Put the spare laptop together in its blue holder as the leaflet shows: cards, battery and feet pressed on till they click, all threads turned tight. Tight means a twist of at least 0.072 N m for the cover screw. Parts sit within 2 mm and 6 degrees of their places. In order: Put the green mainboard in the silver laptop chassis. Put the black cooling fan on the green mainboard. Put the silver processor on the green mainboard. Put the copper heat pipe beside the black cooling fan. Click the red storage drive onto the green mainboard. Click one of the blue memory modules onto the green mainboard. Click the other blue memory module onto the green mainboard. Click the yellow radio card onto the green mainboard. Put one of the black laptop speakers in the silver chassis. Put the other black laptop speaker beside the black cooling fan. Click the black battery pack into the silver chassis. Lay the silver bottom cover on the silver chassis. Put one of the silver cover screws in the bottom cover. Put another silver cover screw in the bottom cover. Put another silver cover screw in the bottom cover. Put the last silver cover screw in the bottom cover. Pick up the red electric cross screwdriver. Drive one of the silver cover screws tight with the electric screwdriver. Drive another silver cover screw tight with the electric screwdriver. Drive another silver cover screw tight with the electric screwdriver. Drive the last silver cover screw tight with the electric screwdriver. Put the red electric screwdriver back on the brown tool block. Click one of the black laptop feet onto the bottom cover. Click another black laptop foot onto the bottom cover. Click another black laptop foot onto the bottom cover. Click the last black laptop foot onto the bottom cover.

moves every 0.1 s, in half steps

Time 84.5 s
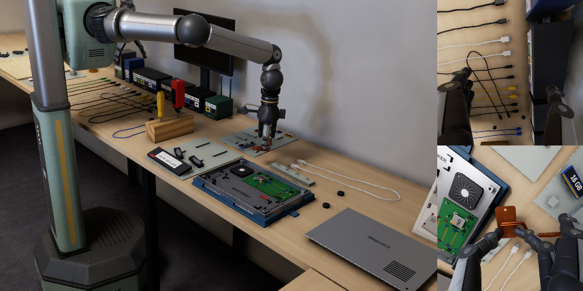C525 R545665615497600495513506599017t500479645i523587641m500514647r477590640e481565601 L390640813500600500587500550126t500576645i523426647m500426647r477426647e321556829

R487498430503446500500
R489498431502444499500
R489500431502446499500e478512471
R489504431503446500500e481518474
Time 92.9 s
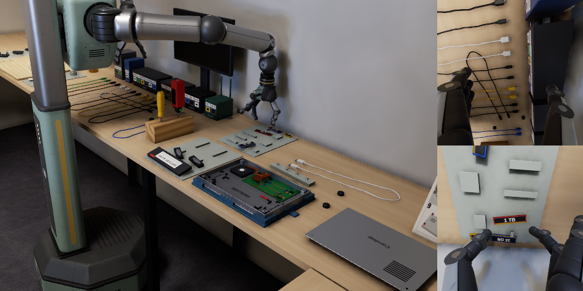C525 R550670687500600500422500563066t500457645i523603629m500541646r477602629e493572647 L390640813500600500587500550126t500576645i523426647m500426647r477426647e321557829

hold
hold
hold
hold
R498498497
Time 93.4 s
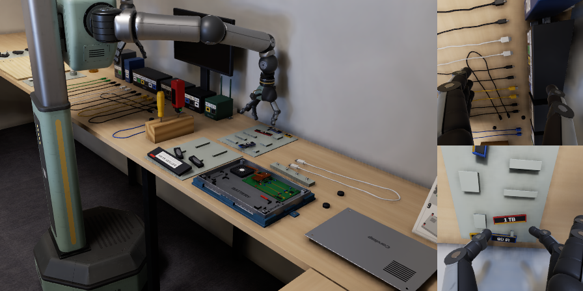C525 R550670687500600500422500563066t500457645i523603629m500541646r477602629e493572647 L390640813500600500587500550126t500576645i523426647m500426647r477426647e321557829

R498500494
hold
hold
hold
R498506497502500499500
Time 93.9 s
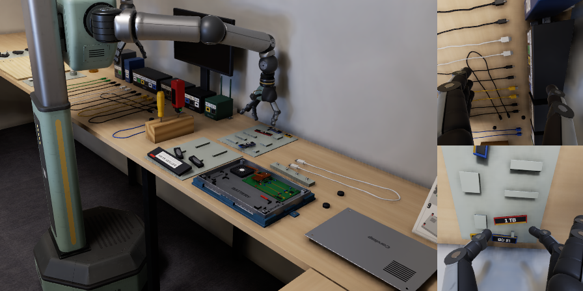C525 R550670686500600500422500563066t500457645i523603629m500541646r477602629e493572647 L390640813500600500587500550126t500576645i523426647m500426647r477426647e321557829

R496518498
R495530496502500499500
R493534498503498498500
R496528498
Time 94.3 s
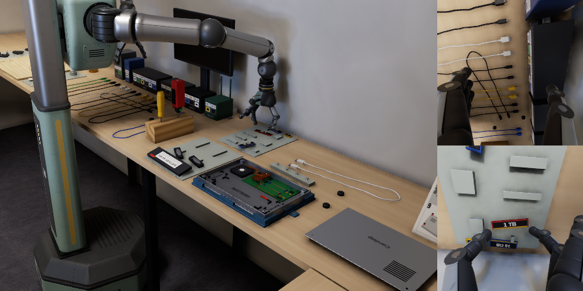C525 R550676686501600501422500563066t500457645i523603629m500541646r477602629e493575645 L390640813500600500587500550126t500576645i523426647m500426647r477426647e321557829

R496520498502500499500
R499514498
R499510498
R497508500
